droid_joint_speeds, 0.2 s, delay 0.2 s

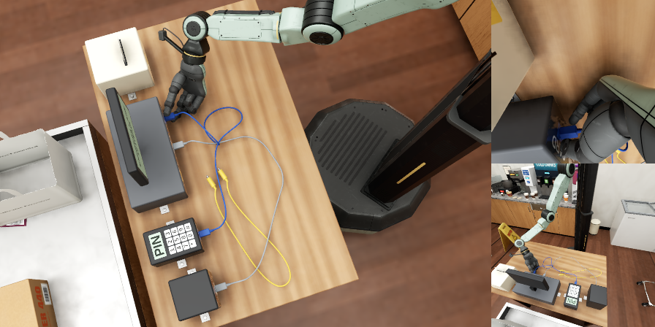R joints -26 34 42 48 -76 105, 555 462 47, -13 98 -14, -25 -17 -95, 14, tips 18 33 148, 21 80 150, 8 52 86, -13 48 77. Torso joints 786. Base. Camera 87 752 1423, 15 -21 -97, -81 -59 0

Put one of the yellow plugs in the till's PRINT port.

[0.13, -0.14, 0.35, -0.04, -0.23, 0.07, 0.87, 0.000, 0.000, 0.000, 0.000, 0.000, 0.000, 0.000, 0.005, 0.002, 0.000, 0.000, 0.006, 0.000, 0.000, 0.000, 0.00]
